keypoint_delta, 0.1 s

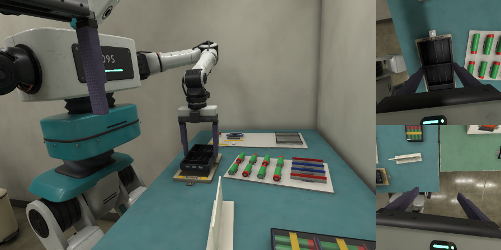R -166 31 247, 0 100 0, -46 0 -89, 128. L 18 272 706, -2 100 4, 95 3 -30, 97. Base. Camera 329, -2 23 97, 99 10 0

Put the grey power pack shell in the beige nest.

R500500500 L494507495491500501505500497 B500500500
